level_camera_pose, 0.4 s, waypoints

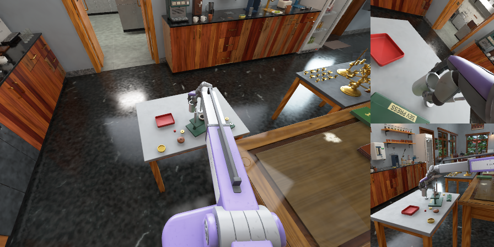R 53 773 871, 0 100 0, -56 0 83, 42, tips 15 16 122, 25 74 123, 7 74 123, -8 29 64, -16 31 56. Base. Head -12 49. Camera 920, 0 76 66, 100 0 0
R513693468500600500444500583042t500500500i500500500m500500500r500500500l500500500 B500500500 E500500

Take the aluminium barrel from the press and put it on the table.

R510711471500600500444500583027t504529491i498486498m499485496r500500498l500499502
